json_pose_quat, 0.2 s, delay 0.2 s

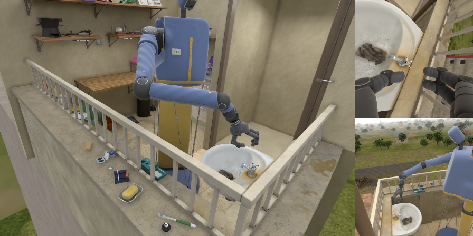R 709 344 1016, 2 58 -82, 41 74 53, 38, tips 0 -31 159, 15 29 160, -15 30 160. Base. Camera 1723 -235 1693, -89 12 -43, 11 99 5
{"arm": {"position": [0.709, 0.344, 1.016], "rotation": [0.054, -0.205, -0.931, -0.298], "gripper": 0.038, "thumb": [0.000, -0.031, 0.159], "index": [0.015, 0.029, 0.160], "middle": [-0.015, 0.030, 0.160]}, "base": [0.000, 0.000, 0.000]}

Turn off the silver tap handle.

{"arm": {"position": [0.711, 0.405, 0.940], "rotation": [0.181, -0.234, -0.916, -0.271]}}
